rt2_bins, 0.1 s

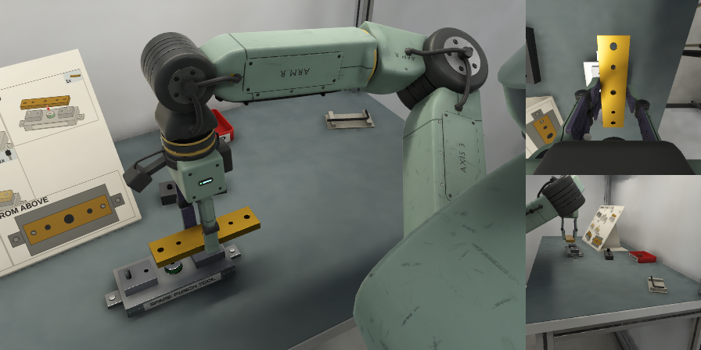R 544 110 103, -1 -1 -100, -99 15 1, 40. Base. Camera 113 304 587, 63 -44 -64, -58 -81 -2

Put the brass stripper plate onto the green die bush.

0 136 139 123 128 128 128 191 128 128 128
